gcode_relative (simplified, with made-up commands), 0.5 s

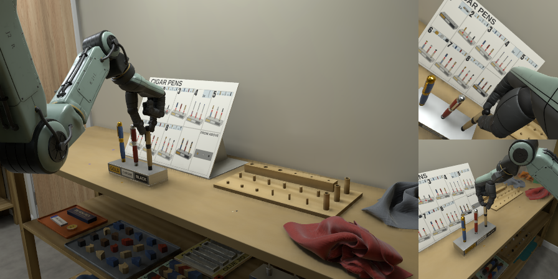R 447 378 164, 3 0 -100, 94 35 2, 4, tips 20 40 149, 21 71 150, 8 54 76, -13 52 68. Camera 134 -702 414, 41 88 -26, 90 -43 -4

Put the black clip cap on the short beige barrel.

G91 G1 X-2.7 Y-6.7 Z-1.7 A0.0 B0.0 C0.0 S0.0
